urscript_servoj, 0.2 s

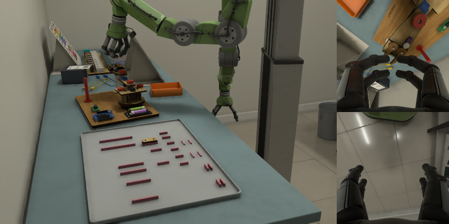R joints 92 2 -12 71 160 72 60, 71 -458 518, 0 0 -100, 99 13 0, 126, tips 18 -74 147, 18 74 147, -18 74 147, -18 -74 147. L joints -19 11 67 44 130 138 29, 590 9 1007, 21 -12 -97, 49 87 0, 12, tips 19 14 131, 18 -14 130, -18 -14 131, -18 14 130. Torso joints 703. Base. Camera 246 1480 1314, 8 -93 -36, -100 -7 -3
servoj([1.6102, 0.0279, -0.2022, 1.2418, 2.7942, 1.2577, 1.0499]) # right
rq_move(0) # right
set_thumb([0.018, -0.074, 0.147]) # right
set_index([0.018, 0.074, 0.147]) # right
set_middle([-0.018, 0.074, 0.147]) # right
set_ring([-0.018, -0.074, 0.147]) # right
servoj([-0.3352, 0.1909, 1.1658, 0.7639, 2.2694, 2.4073, 0.5008]) # left
rq_move(230) # left
set_thumb([0.019, 0.014, 0.131]) # left
set_index([0.018, -0.014, 0.130]) # left
set_middle([-0.018, -0.014, 0.131]) # left
set_ring([-0.018, 0.014, 0.130]) # left
set_torso([0.703])
set_base([0.000, 0.000, 0.0000])

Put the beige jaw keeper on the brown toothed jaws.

servoj([1.6089, 0.0267, -0.2020, 1.2432, 2.7937, 1.2577, 1.0514]) # right
servoj([-0.2693, 0.2658, 1.1192, 0.7120, 2.2803, 2.4120, 0.5000]) # left
rq_move(204) # left
set_thumb([0.019, 0.021, 0.131]) # left
set_index([0.018, -0.022, 0.130]) # left
set_middle([-0.018, -0.022, 0.131]) # left
set_ring([-0.018, 0.021, 0.131]) # left
set_base([0.000, 0.000, -0.0001])
